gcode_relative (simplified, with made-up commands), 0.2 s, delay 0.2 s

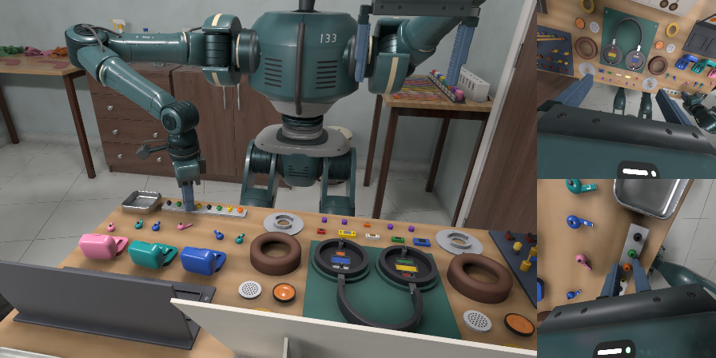R 337 -230 822, -1 -2 -100, -87 -50 2, 22. L 494 175 1168, 0 0 -100, 0 -100 0, 110. Base. Camera 1017 75 1268, -87 -15 -47, -17 99 1

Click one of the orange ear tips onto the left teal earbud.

T1 G91 G1 X0.0 Y0.0 Z0.0 A0.0 B0.0 C0.0 S11.9
